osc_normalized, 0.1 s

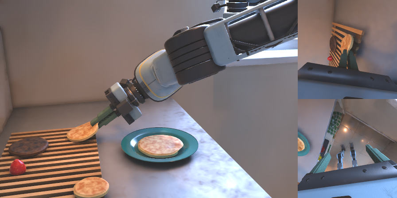R 421 -99 1026, 0 0 -100, 0 -100 0, 110. L 635 342 854, 53 63 -57, -37 -43 -82, 5. Base. Camera 14 923 1204, 57 -76 -31, -80 -60 -1

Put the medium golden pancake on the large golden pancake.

[0.000, 0.000, 0.000, 0.000, 0.000, 0.000, -1.00, 0.038, 0.043, 0.105, 0.038, -0.031, -0.001, 0.87, 0.000, 0.000, 0.000]
